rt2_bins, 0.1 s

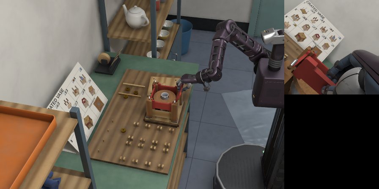R 511 94 206, 39 -5 -92, 91 -9 40, 4, tips 13 32 105, 20 48 105, 6 48 105, -9 36 47, -18 35 43. Base. Camera 464 1537 1468, 13 -73 -67, -99 -14 -4

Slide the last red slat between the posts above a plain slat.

0 130 128 128 129 142 127 255 128 128 128 128 128 128 128 128 128 128 128 128 128 128 128 128 128 128
